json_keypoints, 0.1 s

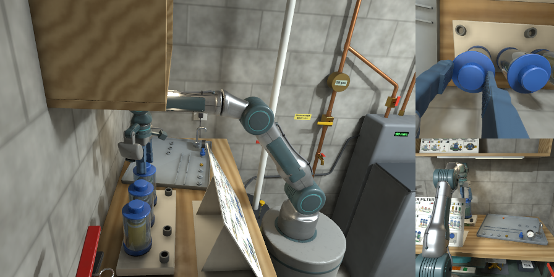R 566 323 194, 0 0 -100, -26 97 0, 53. Base. Camera 51 1014 720, 34 -84 -42, -91 -40 7
{"arm": {"points": [566.3, 323.4, 314.0, 575.8, 288.1, 193.9, 556.7, 358.8, 194.0]}, "base": [0.0, 0.0, 0.000]}

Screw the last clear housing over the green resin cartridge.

{"arm": {"points": [557.2, 323.2, 315.6, 578.2, 293.1, 195.6, 536.3, 353.3, 195.6]}, "base": [0.0, -0.1, -0.001]}
